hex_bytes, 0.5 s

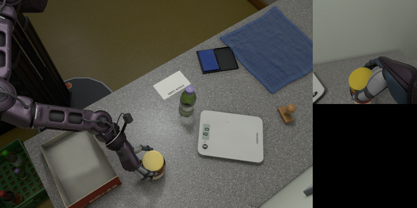R -23 858 253, 73 68 9, 12 0 -99, 63, tips 13 2 105, 20 78 106, 5 77 105, -8 34 56, -18 32 50. Camera 958, -1 89 46, 100 1 0

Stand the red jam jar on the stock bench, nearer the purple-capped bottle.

80080080080080080079580D9457DF7F57467FD80074B7E88017FE7D28038047CF
